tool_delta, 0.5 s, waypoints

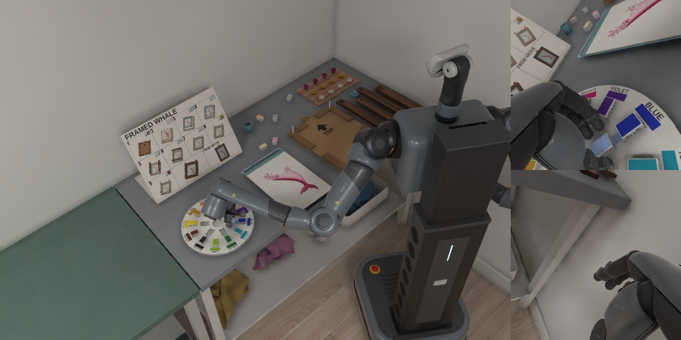R 626 1523 1422, -1 100 1, 28 -1 96, 96, tips 17 -13 122, 29 106 123, 6 107 125, -18 107 121. L -230 1419 1123, 0 100 -1, -5 -1 -100, 33, tips 16 -22 123, 26 -71 125, 6 -71 125, -13 -41 62. Base. Camera 2252, -7 72 69, 100 10 0

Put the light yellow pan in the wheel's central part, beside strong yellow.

Rt500500500r500500500 L506478477500500499499t501499500i500500500r500500504 B500500500
